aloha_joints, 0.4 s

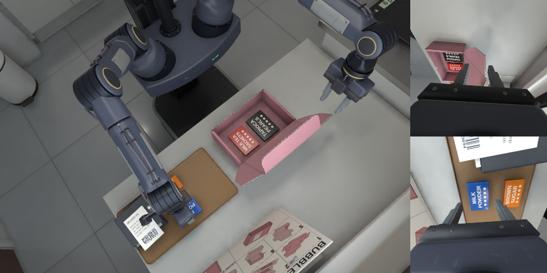R joints 17 47 1 63 -22 66 -98, 582 -384 72, 0 0 -100, -100 -1 0, 76. L joints -13 56 -21 36 16 90 -89, 649 135 218, 0 -31 -95, 100 0 0, 44. Torso joints 479. Base. Camera 821 -305 1051, -37 12 -92, 61 78 -14
[-0.226, 0.971, -0.370, 0.632, 0.271, 1.564, -1.562, 0.40, 0.288, 0.819, 0.021, 1.099, -0.387, 1.156, -1.705, 0.70, 0.479, 0.000, 0.000, 0.000]

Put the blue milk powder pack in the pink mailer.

[-0.225, 0.973, -0.370, 0.629, 0.271, 1.566, -1.561, 0.40, 0.296, 0.841, 0.018, 1.110, -0.391, 1.117, -1.703, 0.70, 0.479, 0.000, 0.000, 0.000]
